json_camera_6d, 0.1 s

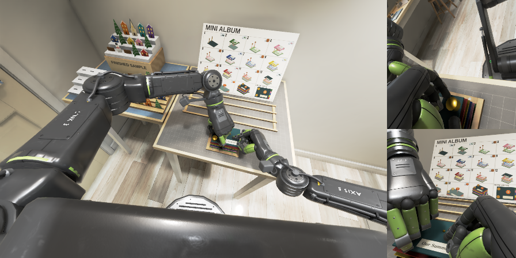R 163 38 554, -61 0 79, 24 -95 19, 0, tips 21 44 80, 17 50 125, 6 44 74, -10 40 66, -22 39 60. L 86 35 567, 0 54 84, -47 -74 48, 17, tips 17 -25 106, 17 -70 108, 6 -43 73, -10 -40 64, -21 -39 59. Base. Head 5 57. Camera 548, 0 -55 -83
{"right": {"position": [0.163, 0.038, 0.554], "rotation": [-0.750, -0.308, -0.585, 0.244, -0.952, 0.187], "gripper": 0.000, "thumb": [0.021, 0.044, 0.080], "index": [0.017, 0.050, 0.125], "middle": [0.006, 0.044, 0.074], "ring": [-0.010, 0.040, 0.066], "little": [-0.022, 0.039, 0.060]}, "left": {"position": [0.086, 0.035, 0.567], "rotation": [-0.883, 0.393, -0.258, -0.470, -0.742, 0.477], "gripper": 0.017, "thumb": [0.017, -0.025, 0.106], "index": [0.017, -0.070, 0.108], "middle": [0.006, -0.043, 0.073], "ring": [-0.010, -0.040, 0.064], "little": [-0.021, -0.039, 0.059]}, "base": [0.000, 0.000, 0.000], "head": [0.086, 0.987]}

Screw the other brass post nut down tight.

{"right": {"position": [0.163, 0.039, 0.557], "rotation": [-0.753, -0.311, -0.580, 0.245, -0.950, 0.191], "gripper": 0.000, "thumb": [0.021, 0.044, 0.080], "index": [0.015, 0.056, 0.126], "middle": [0.006, 0.044, 0.074], "ring": [-0.010, 0.040, 0.066], "little": [-0.022, 0.039, 0.060]}, "left": {"position": [0.084, 0.033, 0.568], "rotation": [-0.594, 0.675, -0.438, -0.804, -0.498, 0.324], "gripper": 0.018, "thumb": [0.017, -0.024, 0.106], "index": [0.017, -0.070, 0.107], "middle": [0.006, -0.043, 0.073], "ring": [-0.010, -0.040, 0.066], "little": [-0.021, -0.040, 0.059]}, "base": [0.000, 0.000, 0.000], "head": [0.086, 0.987]}
